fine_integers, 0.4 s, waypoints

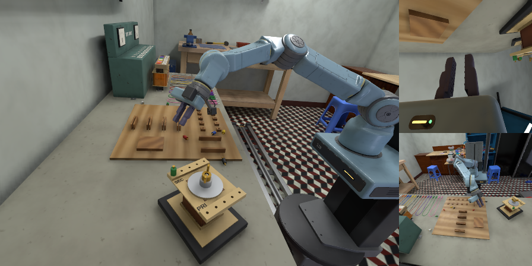R 802 109 113, 46 48 -75, -72 70 0, 16. Base. Camera 810 618 377, -11 -85 -51, -99 7 9
80155,10854,11308,-9507,22530,3653,1623,0,0,0

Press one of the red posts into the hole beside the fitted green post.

79810,-3404,9039,-9775,22975,3499,1623,0,-10,-1
